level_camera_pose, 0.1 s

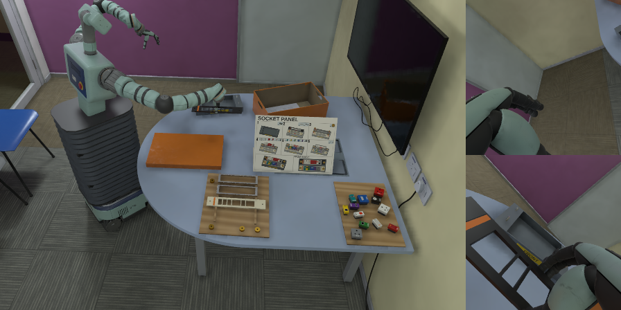R -70 1252 1723, 0 100 0, 5 0 100, 50, tips 13 9 105, 20 71 105, 6 71 105. L -488 1087 2149, 0 100 0, -77 0 -63, 81, tips 13 10 103, 18 -89 104, 3 -89 105. Base. Camera 1419, 1 68 73, 100 -2 0
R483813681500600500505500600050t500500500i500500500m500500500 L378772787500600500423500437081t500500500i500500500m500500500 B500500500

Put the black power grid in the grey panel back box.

R483813680500600500505500600036t502528494i499484498m500486497 B540526500
